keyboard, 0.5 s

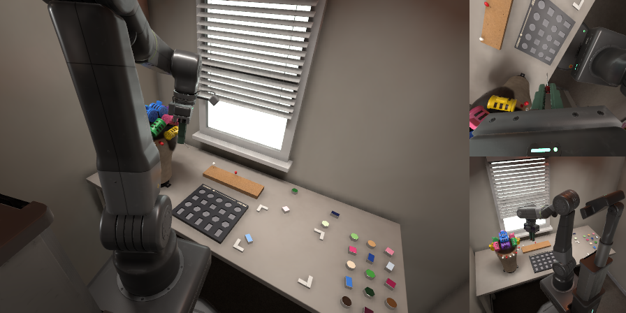R -150 367 633, -13 98 -13, 6 -12 -99, 10. Base. Camera 672, 4 56 83, 100 -6 0

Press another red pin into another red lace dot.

> a98 r24 s17 i3 q17 l10 x10
